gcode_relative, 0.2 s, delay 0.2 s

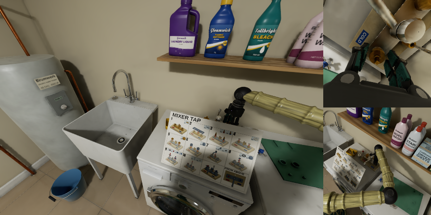R 680 -547 939, 0 0 -100, 100 -8 0, 53. Base. Camera 139 -11 1476, 83 -9 -56, -11 -99 0

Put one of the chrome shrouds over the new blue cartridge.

G91 G1 X-0.3 Y-1.7 Z32.1 A-0.2 B0.1 C0.7 S52.6
